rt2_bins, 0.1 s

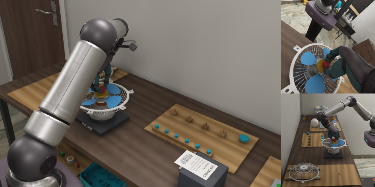R 491 212 158, -1 0 -100, -100 0 1, 21, tips 15 28 124, 24 64 125, 6 65 125, -10 40 62, -21 39 56. Base. Camera -205 -542 751, 67 53 -52, 64 -77 3

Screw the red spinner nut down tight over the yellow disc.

0 128 128 128 128 128 97 238 128 128 128 128 128 128 128 128 128 128 128 127 128 128 128 128 128 128
